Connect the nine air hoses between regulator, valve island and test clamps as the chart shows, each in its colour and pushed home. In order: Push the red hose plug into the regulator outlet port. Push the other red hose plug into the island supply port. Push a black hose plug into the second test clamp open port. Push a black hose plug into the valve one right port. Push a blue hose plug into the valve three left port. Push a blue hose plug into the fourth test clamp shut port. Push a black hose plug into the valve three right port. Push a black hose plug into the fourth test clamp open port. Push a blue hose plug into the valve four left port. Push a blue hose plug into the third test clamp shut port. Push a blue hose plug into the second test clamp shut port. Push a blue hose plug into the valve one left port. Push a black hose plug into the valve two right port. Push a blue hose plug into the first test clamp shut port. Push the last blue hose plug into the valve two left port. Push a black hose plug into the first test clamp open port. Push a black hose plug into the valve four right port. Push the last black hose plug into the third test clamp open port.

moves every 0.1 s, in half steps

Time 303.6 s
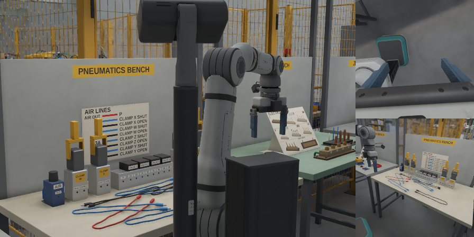C508 R577571628500600500588500547110e531511547

hold
B500500498
B500500492
B500500482
B500500469
R502500498 B500500457
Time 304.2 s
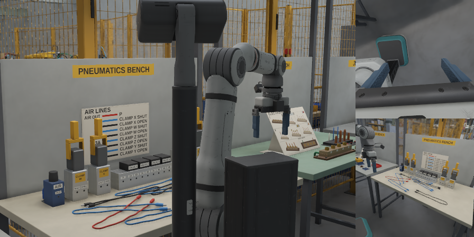C508 R579571627500600501590500544110e532511547

B500500446
B501500435
R502500500 B500500424
B501500413
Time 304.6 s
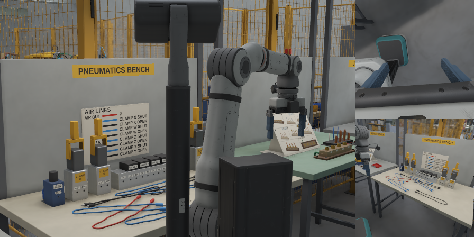C508 R592571620500600500594500534110e535511546

B500500403
B500500394
R500500498 B500499387
R502500498500502500500 B501499384
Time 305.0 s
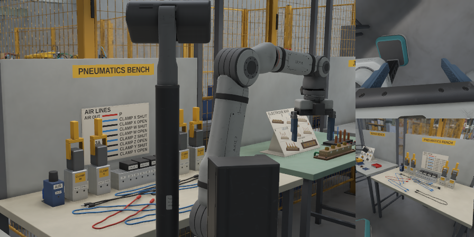C508 R610571605500600501599500514110e540511545

B501499379
B499501377
B500498377
B504495381
